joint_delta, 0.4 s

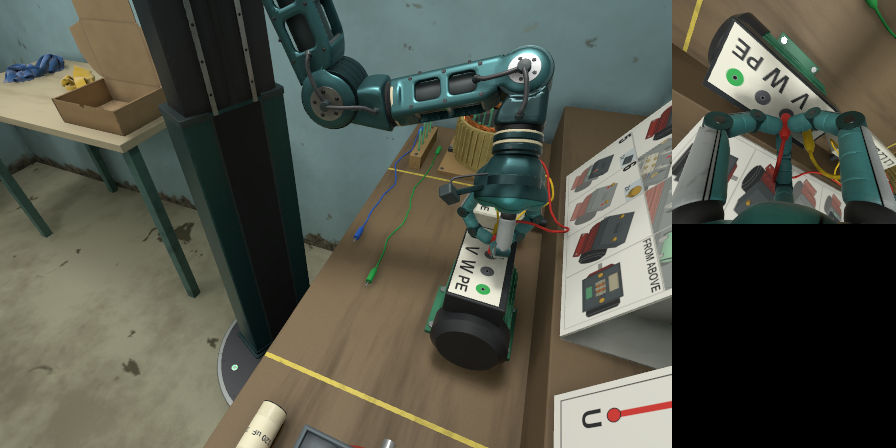R joints -30 14 93 -42 -98 -102, 454 132 934, 5 0 -100, -55 83 -3, 8, tips 0 -11 136, 12 7 136, -10 6 136. Torso joints 812. Base. Camera 627 -317 1355, -59 47 -65, 65 76 -5

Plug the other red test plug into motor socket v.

R500501500500501500492t500510493i484491488m515491488 B500500500
